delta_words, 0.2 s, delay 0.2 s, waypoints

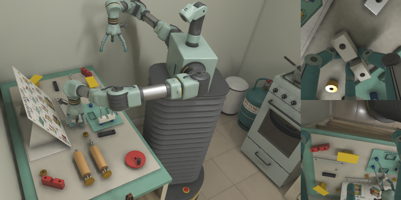R -154 748 1401, 0 100 0, 17 0 -99, 142, tips 0 -82 147, 71 41 147, -71 41 147. L -299 1002 987, 0 100 0, -14 0 99, 25, tips 0 22 147, 17 -11 147, -16 -11 147. Base. Camera 1847, 6 63 77, 100 -9 0

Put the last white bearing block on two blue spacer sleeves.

R right 0 tipaway 0 L up 11 tipaway 0 close 14t500483493i493512495m506512495 B500500500
